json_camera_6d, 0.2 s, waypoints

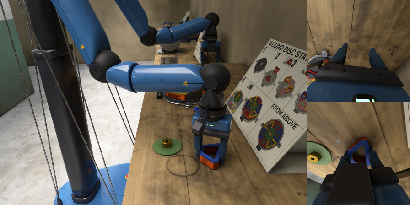R 159 145 641, 6 91 41, 91 12 -40, 56. L 300 -204 1221, 6 91 41, 100 -3 -6, 66. Base. Camera 420, -6 -91 -41
{"right": {"position": [0.159, 0.145, 0.641], "rotation": [0.409, -0.401, 0.820, 0.910, 0.119, -0.396], "gripper": 0.056}, "left": {"position": [0.300, -0.204, 1.221], "rotation": [0.043, -0.414, 0.909, 0.997, -0.034, -0.063], "gripper": 0.066}, "base": [0.000, 0.000, 0.000]}

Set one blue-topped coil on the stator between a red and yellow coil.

{"right": {"position": [0.158, 0.129, 0.634], "rotation": [0.409, -0.400, 0.820, 0.910, 0.119, -0.396], "gripper": 0.046}, "left": {"position": [0.300, -0.204, 1.222], "rotation": [0.043, -0.413, 0.910, 0.997, -0.035, -0.063], "gripper": 0.066}, "base": [0.000, 0.000, 0.000]}
